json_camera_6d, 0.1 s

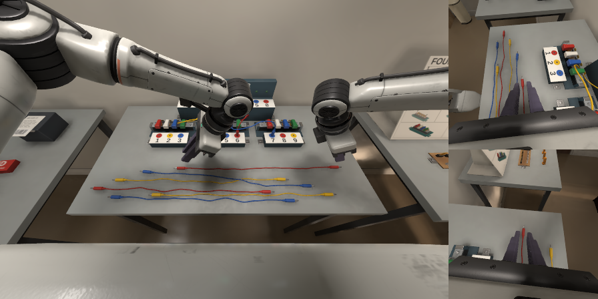R 367 15 483, 57 46 68, -4 84 -54, 20. L -121 17 482, -57 47 68, -5 -84 54, 20. Base. Head 0 54. Camera 492, 0 -58 -81
{"right": {"position": [0.367, 0.015, 0.483], "rotation": [0.818, -0.285, -0.500, -0.037, 0.841, -0.540], "gripper": 0.020}, "left": {"position": [-0.121, 0.017, 0.482], "rotation": [-0.822, -0.274, -0.499, -0.049, -0.839, 0.541], "gripper": 0.020}, "base": [0.000, 0.000, 0.000], "head": [0.001, 0.948]}

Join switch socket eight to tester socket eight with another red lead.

{"right": {"position": [0.371, 0.033, 0.505], "rotation": [0.779, -0.368, -0.507, 0.013, 0.819, -0.574], "gripper": 0.020}, "left": {"position": [-0.123, 0.037, 0.504], "rotation": [-0.778, -0.351, -0.521, -0.012, -0.821, 0.571], "gripper": 0.020}, "base": [0.000, 0.000, 0.000], "head": [-0.001, 0.947]}
